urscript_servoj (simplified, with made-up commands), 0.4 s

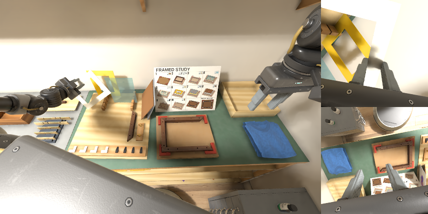R joints 133 24 -114 117 -68 32 157, 450 -170 462, 0 0 -100, -42 91 0, 50. L joints 54 83 -107 85 30 -14 43, 530 694 218, 91 20 -37, 15 66 73, 30. Torso joints 835. Base. Head 20 52. Camera 121 26 764, 58 21 -79, 34 -94 0
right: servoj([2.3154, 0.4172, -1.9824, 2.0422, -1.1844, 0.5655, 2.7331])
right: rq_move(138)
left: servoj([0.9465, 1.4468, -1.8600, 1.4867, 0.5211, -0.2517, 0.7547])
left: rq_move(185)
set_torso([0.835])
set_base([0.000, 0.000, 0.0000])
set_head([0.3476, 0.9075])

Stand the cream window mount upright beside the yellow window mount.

right: servoj([2.3159, 0.4180, -1.9827, 2.0421, -1.1849, 0.5662, 2.7320])
left: servoj([0.9494, 1.3022, -2.0101, 1.2596, 0.8368, -0.2836, 0.4134])
left: rq_move(255)
set_base([0.000, 0.000, -0.0002])
set_head([0.3465, 0.9074])
